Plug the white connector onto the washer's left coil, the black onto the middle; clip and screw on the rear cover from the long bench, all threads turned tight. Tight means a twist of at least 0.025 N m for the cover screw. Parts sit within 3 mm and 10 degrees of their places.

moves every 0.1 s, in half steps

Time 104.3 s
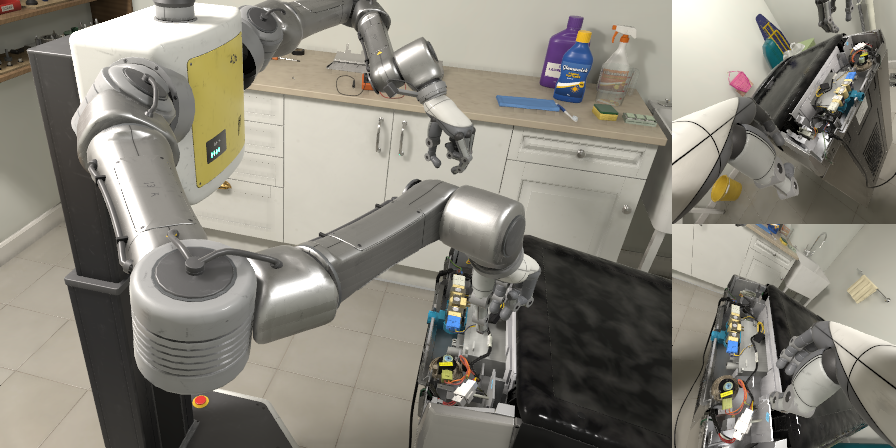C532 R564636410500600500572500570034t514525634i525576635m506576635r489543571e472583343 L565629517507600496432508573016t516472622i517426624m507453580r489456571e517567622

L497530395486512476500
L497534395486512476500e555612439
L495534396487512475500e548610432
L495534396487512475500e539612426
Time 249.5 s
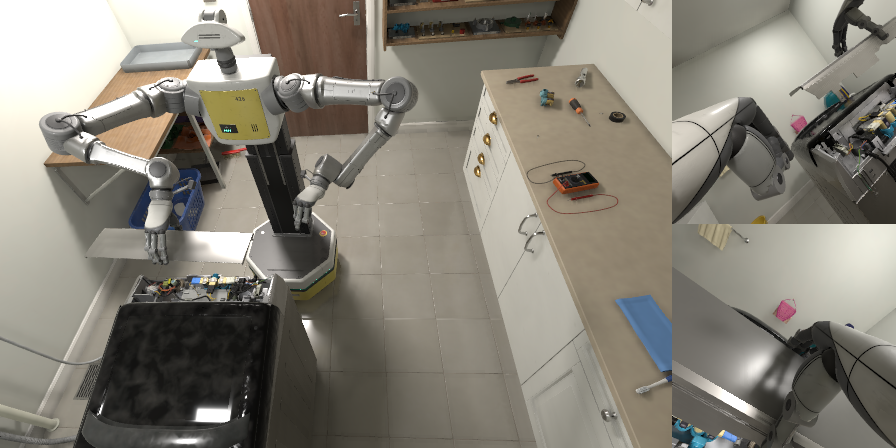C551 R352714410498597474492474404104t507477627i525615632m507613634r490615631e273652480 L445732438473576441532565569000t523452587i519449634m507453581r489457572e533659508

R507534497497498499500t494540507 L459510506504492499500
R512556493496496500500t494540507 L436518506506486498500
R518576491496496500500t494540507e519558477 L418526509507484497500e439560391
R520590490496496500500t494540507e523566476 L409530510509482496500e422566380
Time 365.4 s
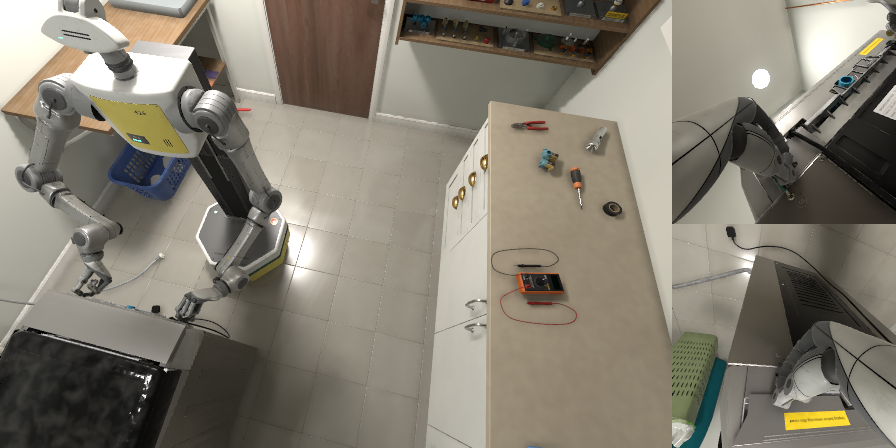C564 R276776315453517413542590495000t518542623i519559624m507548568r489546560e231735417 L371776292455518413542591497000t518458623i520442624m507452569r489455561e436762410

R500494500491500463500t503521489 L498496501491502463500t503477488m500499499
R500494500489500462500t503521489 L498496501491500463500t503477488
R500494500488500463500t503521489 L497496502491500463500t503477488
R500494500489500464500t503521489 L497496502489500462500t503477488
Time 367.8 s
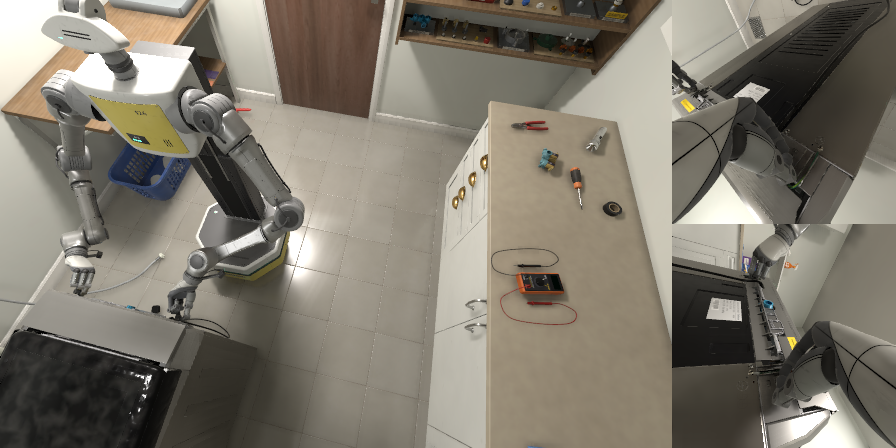C564 R275775315499521402582444486000t519544622i520558623m507548568r489547560e241750448 L370776292500520402582444489000t518458623i519442624m507451568r489453560e464732375

R500502500492502462500t500508497i501492496m500499503r500499502 L497500502492500462500t503477488
R501502502492500462500t500503499i501496498m500499504r500499503e518510484 L497500502491500460500t502477488
R501504502492500462500t500504498m500499504r500498504 L497500502491500460500t502477488
R501504502492500462500t501506498i501495498m500500504 L497502502492500462500t502477488
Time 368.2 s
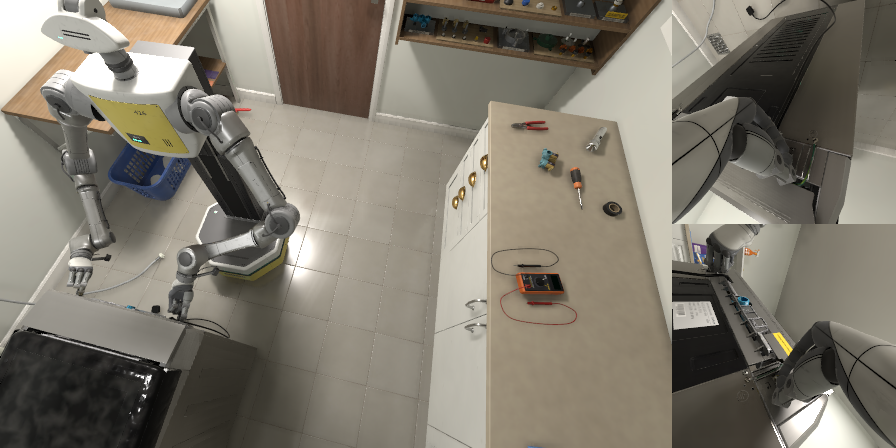C564 R274775315503515401563423491000t518543622i520557623m507547572r489545563e245753446 L369776292505513401563423493000t518458623i519442624m507451568r489453560e459728367

R503504501492500462500t501507497r500499502 L497502502492500462500t502477488
R504504502492500462500t500505498i500496498r500500502 L498502501492500462500t502477488
R504504502492500462500 L498502501492500462500t502477488
R506504501491500463500 L498502501492500462500t502477488
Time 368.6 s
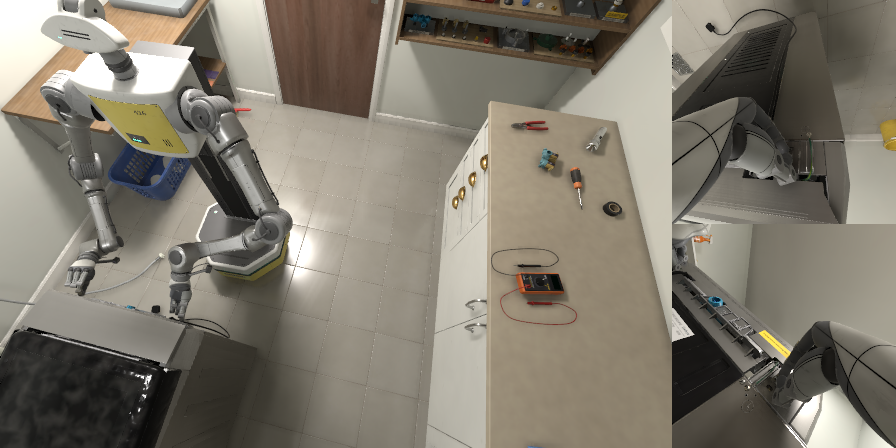C564 R274775315506507400539408496000t518543622i520557623m507547574r489544566e251756442 L369776292507505400539408498000t518458623i519442624m507451568r489453560e453727361

R506504501489500462500m500500501 L498502501492500462500t502477488
R506504501491498460500t501506498i501496498 L498502501492500462500t502477488
R507504500492498462500t501507498i501495498 L498502501492498462500t502477488
R507504500492500462500t501508497i501494497 L498502501491498463500t502477488
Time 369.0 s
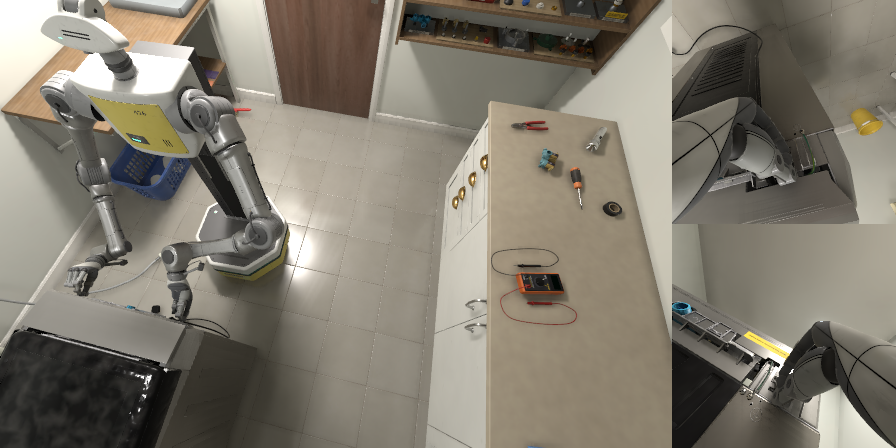C564 R274776315507498400512401503000t519544622i520557623m507547575r489544567e258759438 L369776292508497400512401504000t518458623i519442624m507451568r489453560e445728357

R508502502492500462500t501509497m500500499r500500499 L499502503489500462500t502477488
R510502501492500462500t501510496i501492496 L499502503491500460500t502477488
R510502501491500463500t501510496 L499502503492500462500t502477488
R510500501489500462500t501511495i502491495m500500499r500500499 L501502502492498462500t502477488
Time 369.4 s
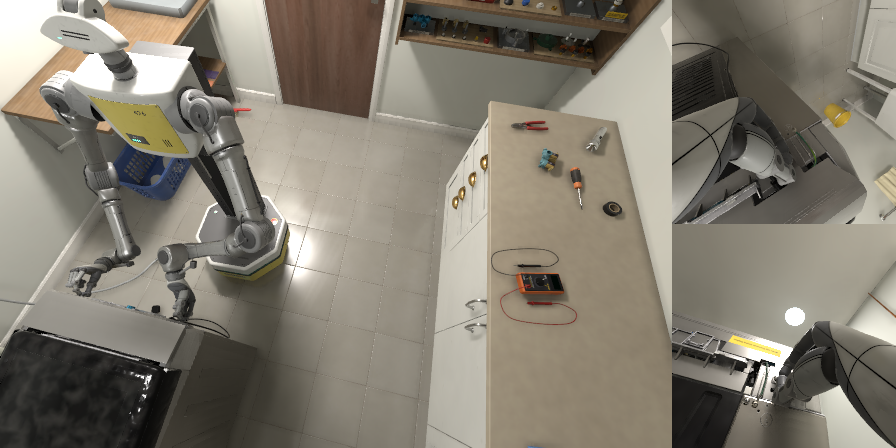C564 R273776315505489401484402510000t519544622i520556623m507547574r489544566e266761434 L369777292505488401484402511000t518458623i519442624m507451568r489453560e438729355

R512500500491498460500t501512495i502490495e534506476 L501502502491498463500t502477488
R512500500491498460500t501513494i502490494m500500499r500500499 L501502502491500463500t502477488
R512498500492498462500t501514494i502489494m500500499r500501499 L501502502492500462500t502477488
R512498500492500462500t501515493i502489493m500501498 L501502502492500462500t502477488
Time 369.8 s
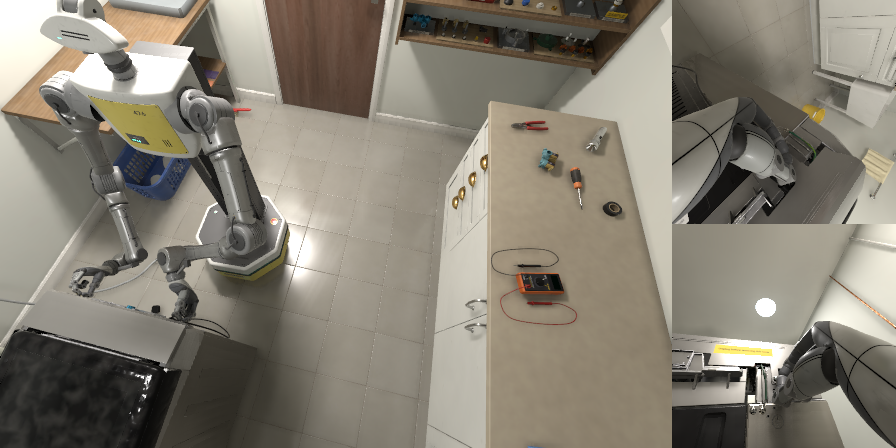C564 R273777315501482402457411516000t519544622i520555623m507547573r489545565e273763431 L369777292501480402457411518000t518458623i519442624m507451568r489453560e431730353

R512498500493500471500t502516493i503488493r500501499 L501502502493498471500t502477488
R512496500496498486500t502516493i501488493r500500499 Lt502477488e480498494
R512494500500498496500t501512495i499492495 L499500503501500497500t502477487
Rt501508497i501496498m499499501r500499500 Lt502477487
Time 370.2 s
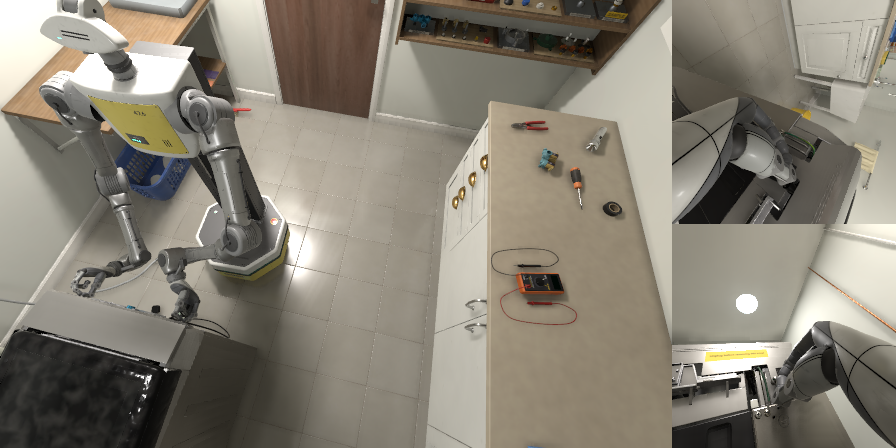C564 R273777315498479402446418519000t519544623i520555623m507548571r489545563e277763430 L369777292499477403446418520000t518458623i519442624m507451568r489453560e427729352

Rt501506498i501497499m499499502r500499502 Lt502477487
R512494500499498498500t501505498i500498499m500500502 L499500503499500498500t501488495i502510495
R512494500497498492500t500500499i499503500m500499503r500499504 L499500503497500492500t500500501i500501500
R513494501497498488500t499494499i498508500m500500506r500499505 L500500504498500489500t500501500i500499500
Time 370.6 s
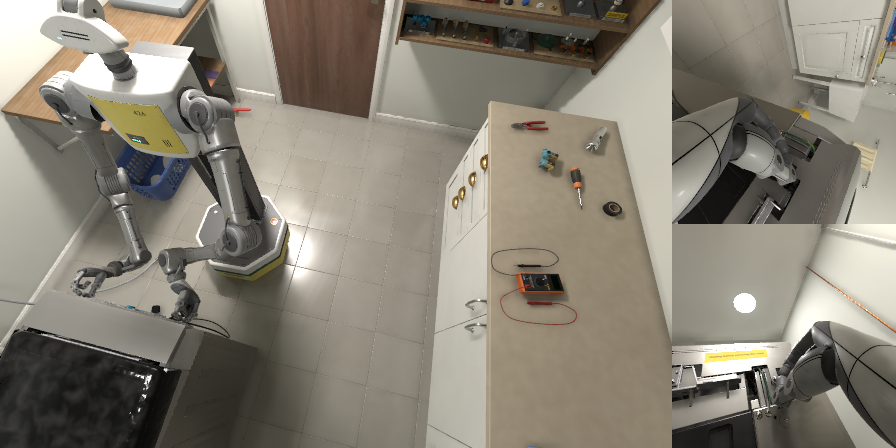C564 R274777315498478402444420519000t518543623i520556623m507547573r489544566e278763430 L369777292498476403443420521000t518458623i519442624m507451568r489453560e426730352

R511494502498498489500t499493499i499509500r500499506 L502500506498500489500
R509496506498498494500t499494499m500500505 L504500509t500502499i500499499
R506500513500500496500 L503500512t500502500i500498500m500500501r500501501
R503500512505500518500t500499500 L500498512506500520500t499505500i499495500m500501505r500502505
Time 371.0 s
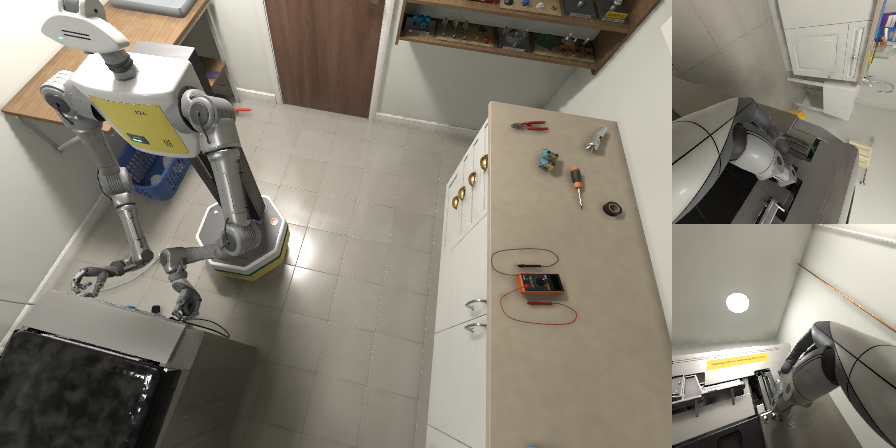C564 R275776316497477403439423520004t517535622i519565623m507547580r489543572e279764431 L370777294497476403440423521000t518460623i519441624m507451568r489454561e426730353

R500496507515500557500 L498496508512500556500t499505500i499493500m500501506r500501506
R498492504522500586500 L498494504521500584500t499504499m500500506r500501506
R498492504523498595500e405478533 L497492502523500595500m500500503r500501506
R499492503524498596500e400472536 L499490503521500596500m500500502
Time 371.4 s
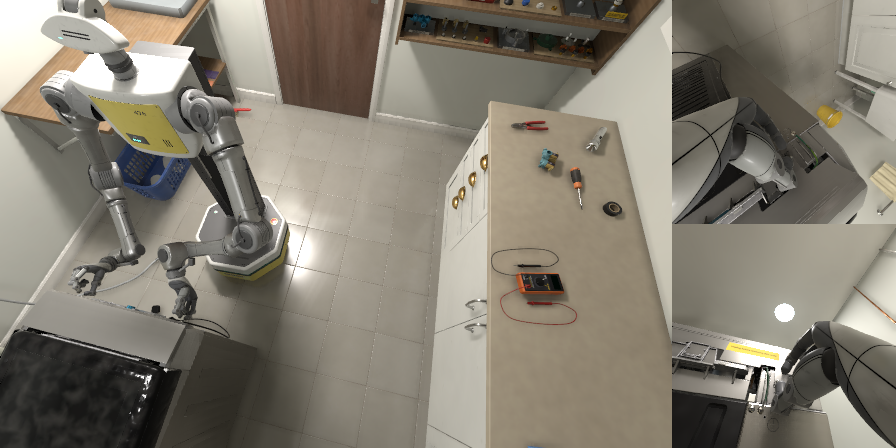C564 R275776317505491401485401509004t517535622i519565623m507547580r489543572e266762437 L370777295507489401487401510005t517464622i518434624m507452574r489456568e438729355

R501492502524498596500 L499490503521502596500m499500502r500501503
R503492501524498596500 L501490502521502596500i500501500m499500502
R502492503524498596500 L503490501521502596500m500500502
R504492502524498596500 L504492500521504596500m500500502
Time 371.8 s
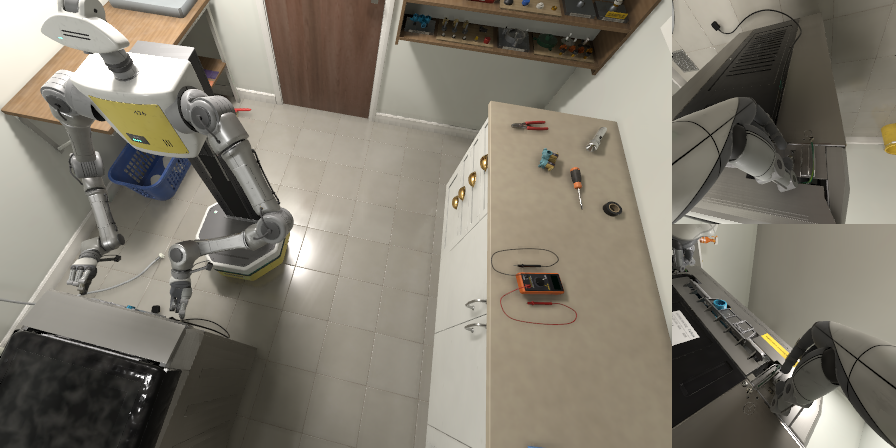C564 R275776316504512401552415492004t517535622i519565623m507547580r489543572e248755446 L369776295508510401553415496005t517465622i518434624m507452576r489457571e456729365

R505494504524498596500 L506492501521504596500m500500502
R506494501524498596500 L506492501521504596500m500500502
R506496501524498596500 L506494501521504596500m500500502
R506496501523498595500 L507498500521504596500m500500502
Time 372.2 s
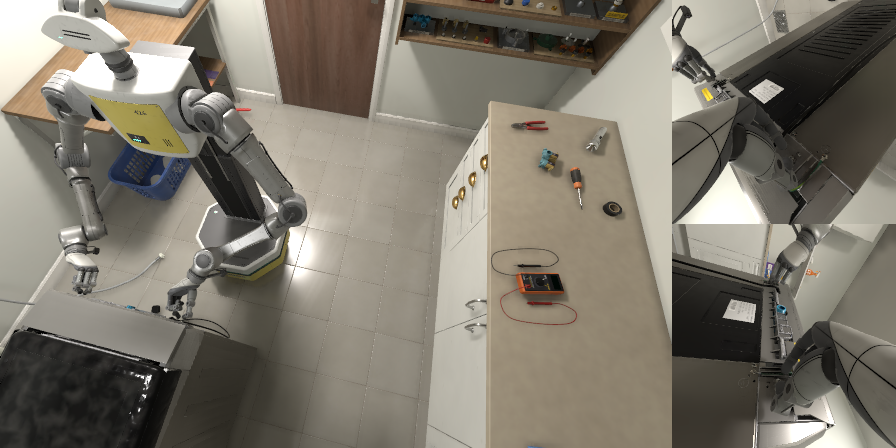C564 R276776316491527404594471482004t517535622i519565623m507547580r489543572e237748451 L369775295493527404595471485005t517465622i518434624m507453579r489457571e466738385

R506498501523500595500 L510500501520502594500
R506498498523500595500e453458442 L513502501520500594500
R507500500525500594500 L513502501521500596500
R506500501525500594500 L512502500520498597500
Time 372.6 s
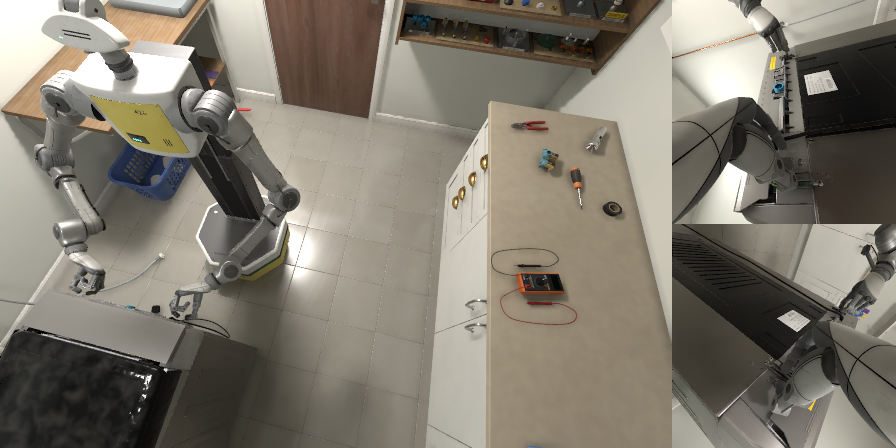C564 R277776316471528409590540484004t517535622i519565623m507547580r489543572e229740440 L370776295472531409591540485005t517465622i518434624m507453580r489457571e452756408

R504502500525502594500e494468395 L509502499521498596500e415540531
R504504500525502594500 L507504500521498596500e420528513
R506504501526502592500 L506504498521498596500
R504504502526502595500 L504506500521498596500
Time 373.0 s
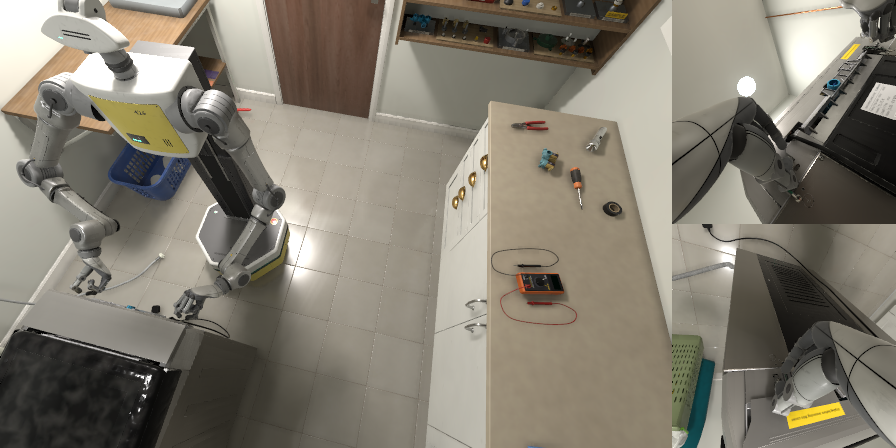C564 R276776316454516412543590494004t517535622i519565623m507547580r489543572e230735419 L371776294454518413544590496005t517465622i518434624m507453580r489457571e436763412

R504506502526502595500 L503506501523498595500
R503508501525504594500 L499508503524498596500
R503508501525504594500 L499506503524498596500
R504506502519504574500 L498504501517498575500
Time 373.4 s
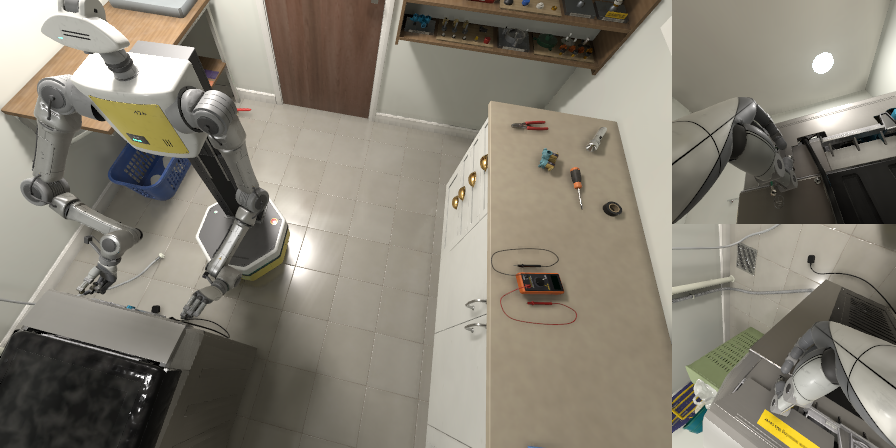C564 R276776316449496414475596510004t517535622i519565623m507547580r489543572e243737401 L372776294448498414476596512005t517465622i518434624m507453580r489457571e418765412

R503502501509502537500 L496502500508500538500
R500502500504502509500 L496500498
R500500496 L498498494
R499500491 L499498491
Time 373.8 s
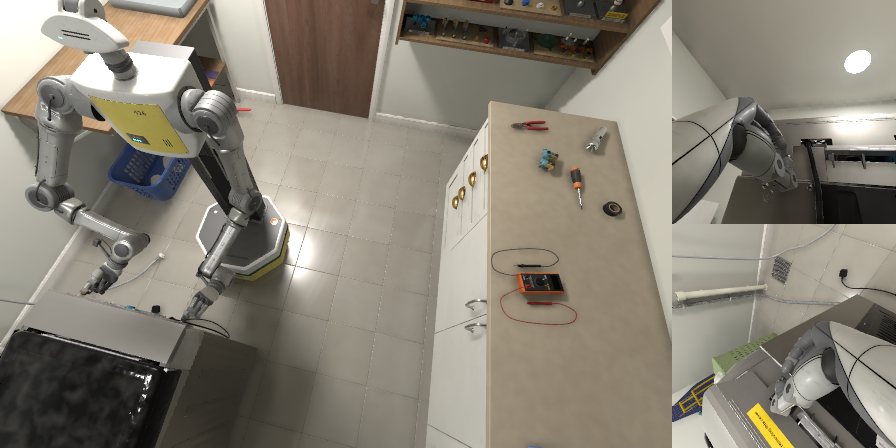C564 R276776316450491414459590514004t517535622i519565623m507547580r489543572e247737398 L371777294449492414460590515005t517465622i518434624m507453580r489457571e414765410

R499500491 L497498492
hold
hold
hold
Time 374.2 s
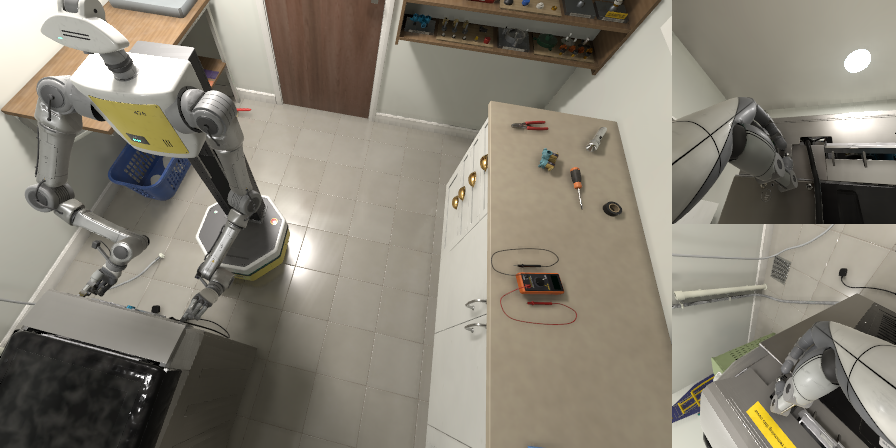C564 R276777314449492414460590515004t517535622i519565623m507547580r489543572e248737397 L370777292449492414460591515005t517465622i518434624m507453580r489457571e413765409

L503498501
L502498499502498499500
R499500503499498498500 L502498499
hold
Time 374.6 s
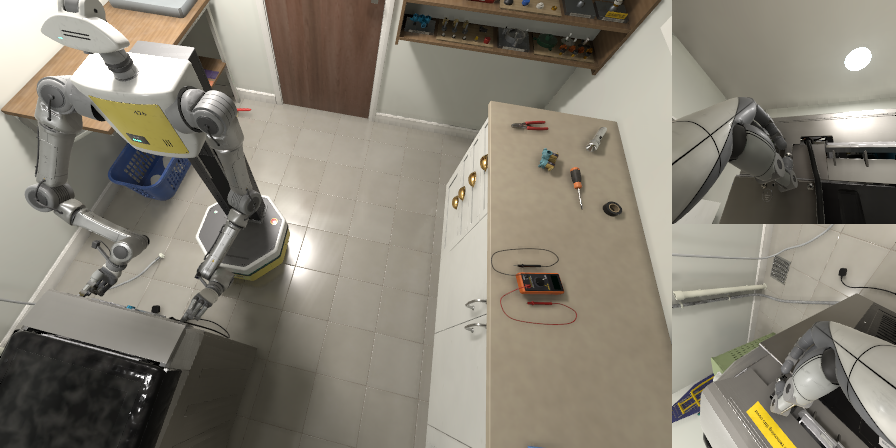C564 R276777314450492414460591514004t517535622i519565623m507547580r489543572e247737397 L371777292450493414461591516005t517465622i518434624m507453580r489457571e413765410

hold
hold
Rt501503500i500497500 Lt501497500i501504500
Rt501504500i500496500 Lt501495500i501506500
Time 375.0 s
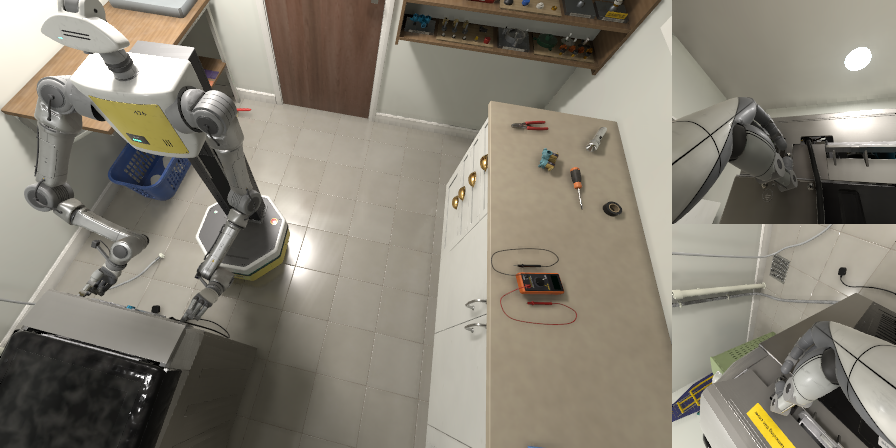C564 R276777315450492414460591514003t517537622i519564623m507547580r489543572e247737397 L371777292450493414461591516003t517463622i519436624m507453580r489457571e413765410

hold
Rt500504500i500496500 Lt501495500i501506499
Rt501504500i501496500 Lt501495500i501506499
Rt501504500i501496500 Lt501495500
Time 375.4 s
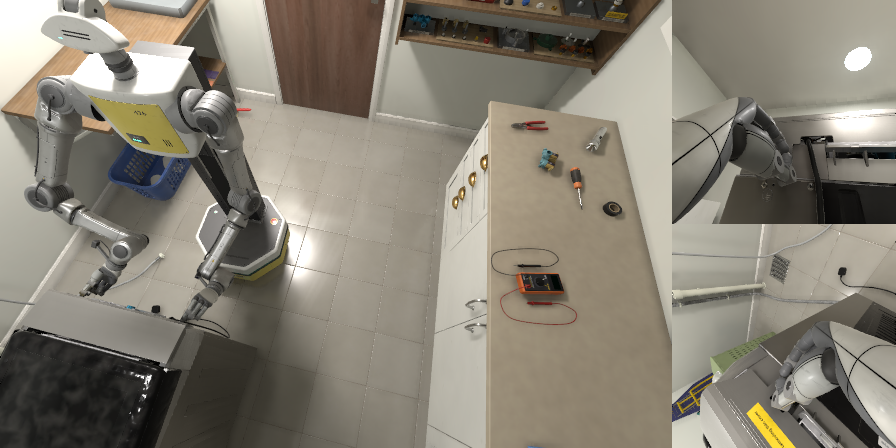C564 R276777315450492414460591514000t518541622i519560624m507546580r489543572e247737397 L371777292450493414461591516000t518459623i520442624m507453580r489457571e413765410

Rt500499500i501496500 Lt500496498i500503498
R501498502t500502499i500499499 L501498502t501488494i501511493m500500497r500499498
Rt501508497i501493496m500500498r500500498 Lt502481490i503518488r500500497
Rt502516493i503486491m500500496r500500497 Lt502479489i504519487m500500496r500500497
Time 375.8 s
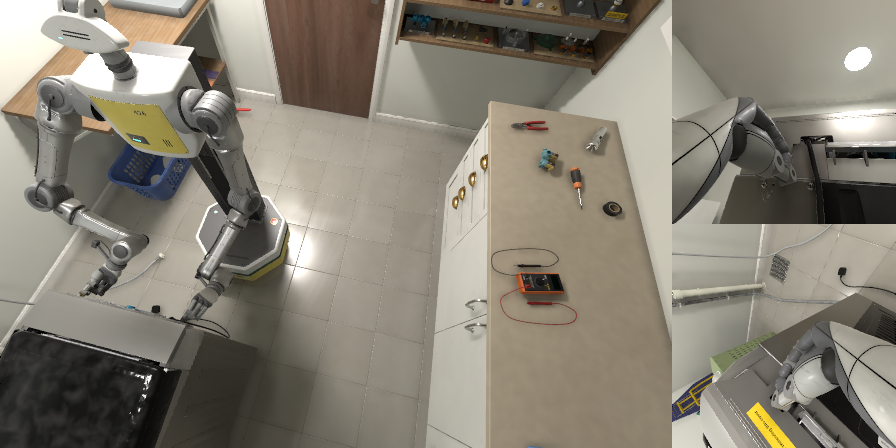C564 R276777315450492414460591514000t518541622i520558623m507547579r489543571e247737397 L371777292450493414461591516000t518459623i519442624m507453577r489456569e413765410

Rt502521490i503482488r500500497 Lt502478489i504520487m500500497r500500497
Rt502521490m500500496r500500497 Lt502478489m500500497r500500497
R501498502498500494500t502521490i504481488m500500497r500500497 L501496502498500494500t503478489m500500497r500500497
R500496500494500480500t502521490m500500497r500500497 L501496502494502480500t503478489m500500497r500499497
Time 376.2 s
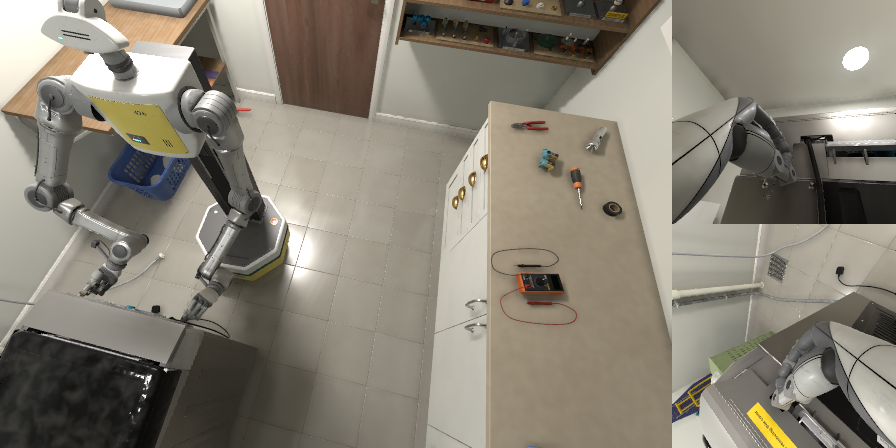C564 R276777315450493414464592513000t519544621i521554621m507547574r489543567e247737398 L371777292449495414464592516000t518458623i520442624m507452573r489456565e413765410

R500494500492500469500t502521490m500500497r500500497 L501496502492502469500t503478489m500500497r500499497
R500496500492500465500t502518492i503485491m500500497r500501497 L501494502492500465500t503478489m500500497r500499497
R498496501492500465500t502518492m500500497r500501497 L501494502492500465500t503478489m500500497r500499497
R498496501490500466500t502518492m500500497r500501497 L501494502490500466500t503478489m500500497
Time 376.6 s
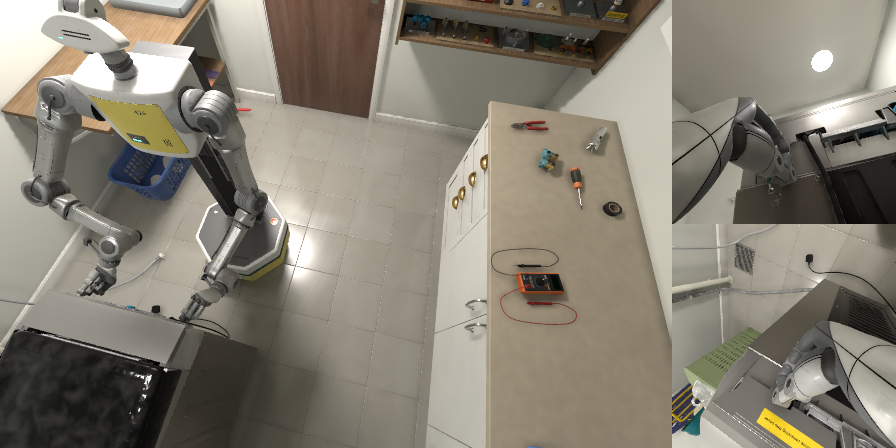C564 R276777315449501414488599508000t519545621i520554621m507547571r489544563e242736402 L371776292449503414488599510000t518459623i520442624m507452570r489455561e420765410

R498496501490500466500t502518492m500501497 L499496503490500466500t503478489m500499498r500499499
R500494500492500465500t502518492r500501498 L499496503490500466500t503478489r500499499
R500494500492498465500t502518492m500501499r500501499 L499494503492500465500t503478489m500499499
R498496501492498465500t503515493i503487492m500501498r500501498 L499494503492500465500t503478489
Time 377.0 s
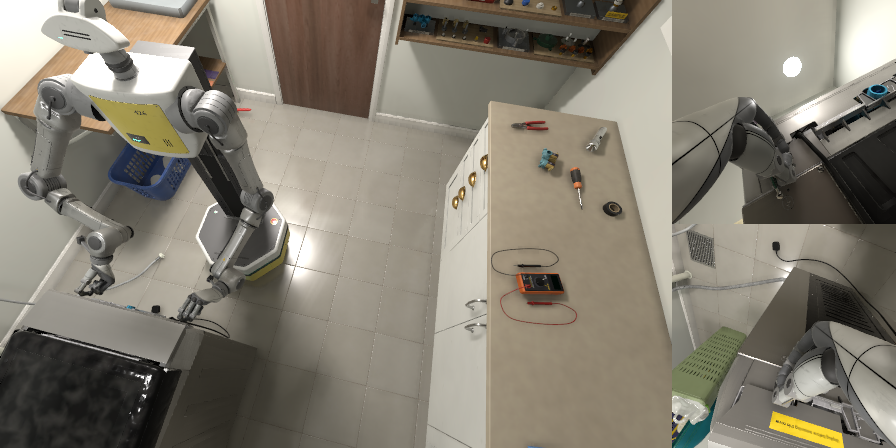C564 R276776315450508414514599502000t519545621i520555621m507548568r489545561e237736408 L371776292451511414514599504000t518459623i520442624m507451568r489454560e426764410

R498496501490498466500t502509496i502493496m500501497r500501497 L499496503492500465500t503478489
R498496501491500468500t501503499i501499499 L499496503490502466500t503478489
R497496499493500467500t500498500i500503501m500501498r500502499 L499496503490502466500t503478489
R497496499492500465500i499503501m500500502r500500502 L499496503492500465500t503478489
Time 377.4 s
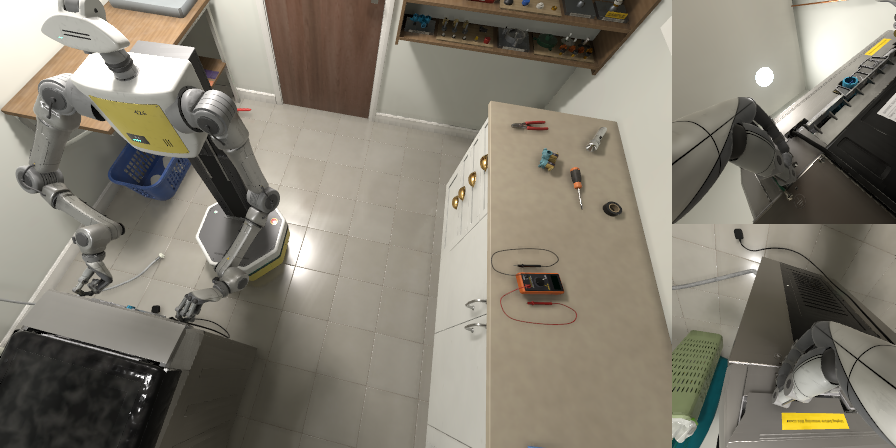C564 R276776315453516413538593496000t519543621i521557622m507549565r489547558e232735415 L371776292454517413538592498000t518458623i520442624m507451567r489454560e432763410

R498496501490498466500t501506497i500495497m500499505r500499505 L499496503493500467500t503478489
R497496502490498466500t503515494i502487493 L499496503491500468500t503478489
R498496501493498471500t504518492i503483490m500500502r500500501 L499496503493500474500t503478489
Rm500500499 L499496503496500486500t503478489
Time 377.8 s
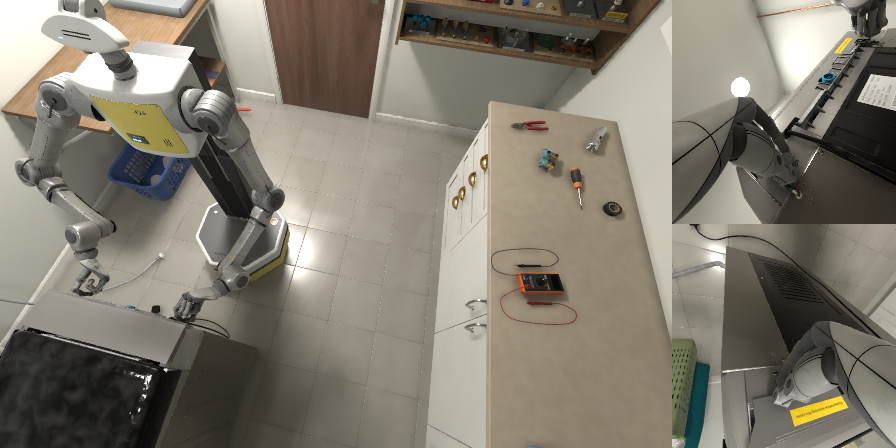C564 R276776315457521412557582492000t519545621i520556622m507548570r489546562e229735422 L371776292459523412557582494000t518458623i520442624m507451567r489454560e437762411

R500498500t499496502i499503503m499499510r500498509 Lt503478489
Rt500500502i500500502 L501498502t503478489
Lt503478489
R500500500499500498500t499496500i498508502 L499498503499502498500t501488495i501511494
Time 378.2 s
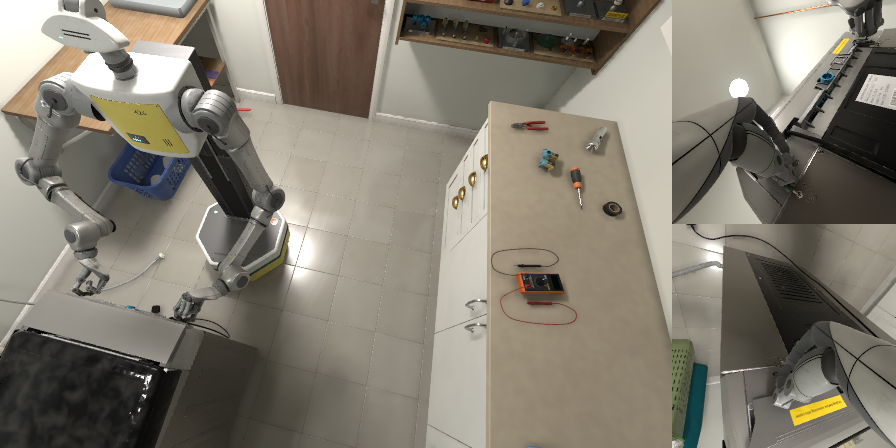C564 R276776315457521412557581492000t518543623i520556623m506547579r489544571e228735422 L371776292459522412557582494000t518458623i520442624m507451567r489454560e438762411

R498500501497500492500t499493499i498513501 L500498504497502492500t500501500i500501500
R498498501498500489500i498515501m500500501 L500496504497500488500i501499500
R500498504498500489500t499496500i499507500 L502496506498500489500t500501500
R501498509497500492500i500499500 L504498509498500494500t500501500i500498500
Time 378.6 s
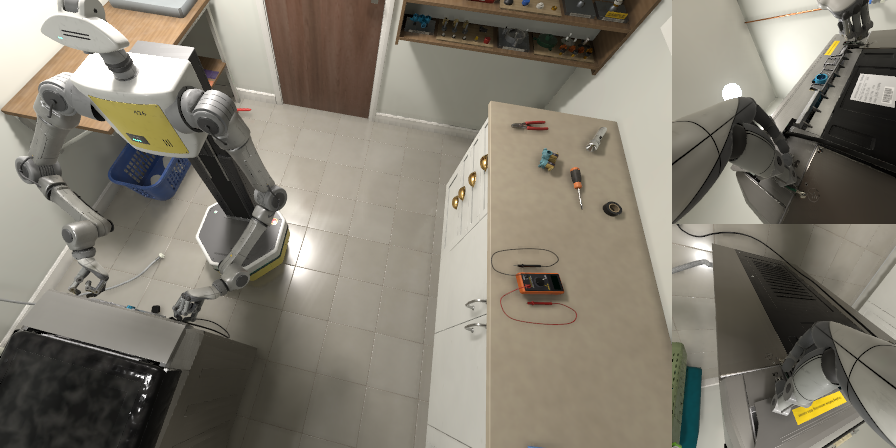C564 R276776315459523412563577490006t517536622i518569624m507547580r489544571e227735424 L371776293460524412563577492000t518459623i520442624m507451567r489454560e440761411

R503498512 L504498514t499503500i499496500m500501503r500501503
R505500511504500521500 L503500512504500521500t499506500i499493500m500501506r500502506
R504504507514500562500 L504502507515500560500t499504500i499494500m500500507r500502508
R506506501521502591500 L504504500521500589500t500502499m500500507r500502507
